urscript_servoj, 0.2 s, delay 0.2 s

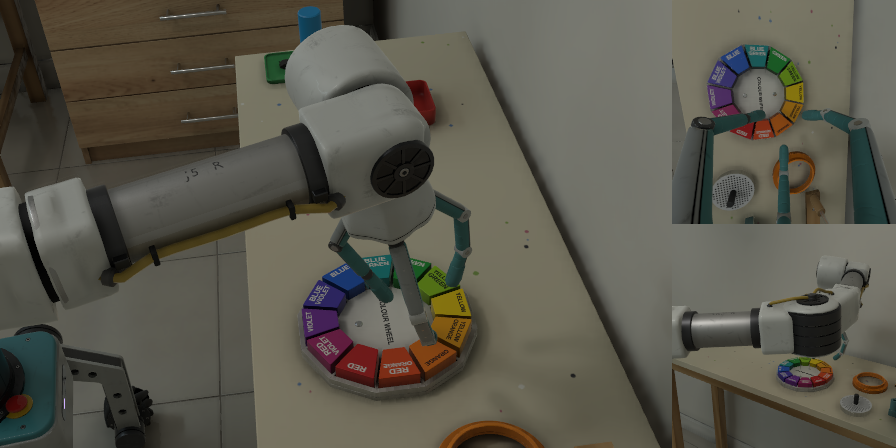R joints 113 71 -101 81 -82 78 -133, 641 -441 873, 24 11 -96, 77 -62 13, 64, tips 0 -39 199, 33 19 199, -33 19 200. Torso joints 219. Camera 459 -1030 1513, 13 75 -65, 97 -22 -6
servoj([1.9800, 1.2451, -1.7603, 1.4117, -1.4387, 1.3538, -2.3275])
rq_move(162)
set_thumb([0.000, -0.039, 0.199])
set_index([0.033, 0.019, 0.199])
set_middle([-0.033, 0.019, 0.200])
set_torso([0.219])

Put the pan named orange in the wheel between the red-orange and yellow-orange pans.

servoj([2.1057, 1.1270, -1.7502, 1.3643, -1.4462, 1.7077, -2.2469])
rq_move(98)
set_thumb([0.000, -0.060, 0.199])
set_index([0.052, 0.030, 0.199])
set_middle([-0.052, 0.030, 0.200])
set_torso([0.224])
